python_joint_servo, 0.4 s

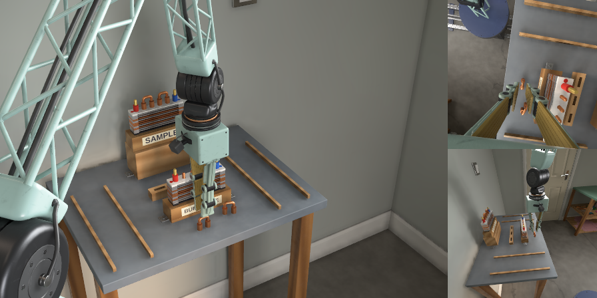R joints 50 50 116 1 14 38, 470 -521 875, 0 0 -100, 100 3 0, 21. Torso joints 245. Base. Camera -597 18 1795, 74 -41 -53, -49 -87 -1
arm.servo_j([0.871, 0.867, 2.030, 0.012, 0.247, 0.662])
arm.gripper.move(0.021)
torso.move(0.245)
base.move(0.000, 0.000, 0.000)

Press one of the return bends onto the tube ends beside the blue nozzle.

arm.servo_j([0.870, 0.879, 2.027, 0.013, 0.239, 0.680])
